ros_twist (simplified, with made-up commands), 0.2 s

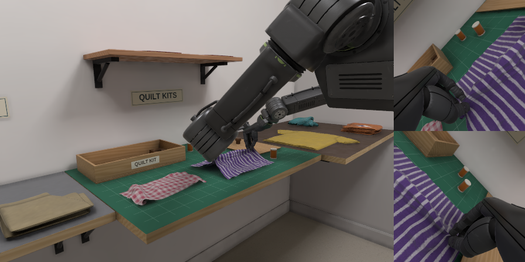R 551 -233 52, 7 1 -100, 99 12 7, 0, tips 14 31 104, 18 43 106, 4 38 106, -11 38 102, -23 39 91. L 551 -18 53, 7 0 -100, -99 12 -7, 0, tips 16 -36 103, 18 -47 105, 3 -37 105, -11 -38 102, -23 -40 92. Base. Camera -119 656 336, 73 -65 -19, -67 -75 -2

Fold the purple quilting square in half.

right_twist: {linear: {x: 0.005, y: 0.010, z: 0.015}, angular: {x: 0.00, y: -0.02, z: 0.00}}
right_gripper: {position: 0.000}
right_thumb: {thumb_x: 0.000, thumb_y: 0.000, thumb_z: 0.000}
right_index: {index_x: 0.000, index_y: 0.000, index_z: 0.000}
right_middle: {middle_x: -0.001, middle_y: 0.006, middle_z: 0.004}
right_ring: {ring_x: 0.000, ring_y: 0.000, ring_z: 0.000}
right_little: {little_x: 0.000, little_y: 0.000, little_z: 0.000}
left_twist: {linear: {x: 0.001, y: -0.008, z: 0.011}, angular: {x: -0.01, y: -0.02, z: 0.00}}
left_gripper: {position: 0.000}
left_thumb: {thumb_x: 0.000, thumb_y: 0.000, thumb_z: 0.000}
left_index: {index_x: 0.000, index_y: 0.000, index_z: 0.000}
left_middle: {middle_x: 0.000, middle_y: 0.000, middle_z: 0.000}
left_ring: {ring_x: 0.000, ring_y: 0.000, ring_z: 0.000}
left_little: {little_x: 0.000, little_y: 0.000, little_z: 0.000}
cmd_vel: {linear: {x: 0.000, y: 0.000}, angular: {z: 0.00}}
